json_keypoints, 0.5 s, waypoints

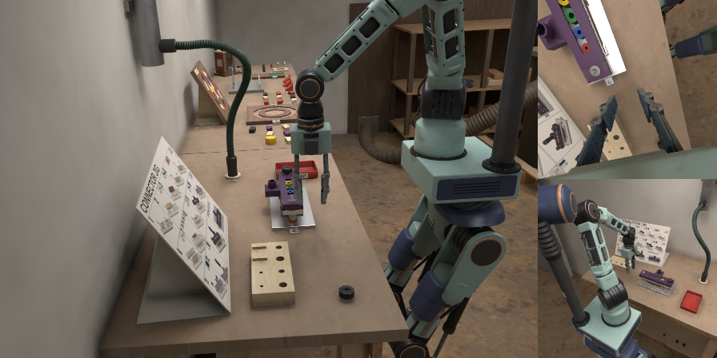R 398 138 983, 0 0 -100, -100 9 0, 45. Base. Camera 515 1208 1503, -1 -92 -40, -100 3 -5
{"arm": {"points": [398.2, 138.3, 1103.0, 430.4, 135.4, 982.9, 365.4, 141.2, 983.1]}, "base": [0.0, 0.0, 0.000]}

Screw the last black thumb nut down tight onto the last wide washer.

{"arm": {"points": [381.6, 236.5, 1088.3, 407.0, 257.4, 968.3, 355.4, 217.4, 968.2]}}
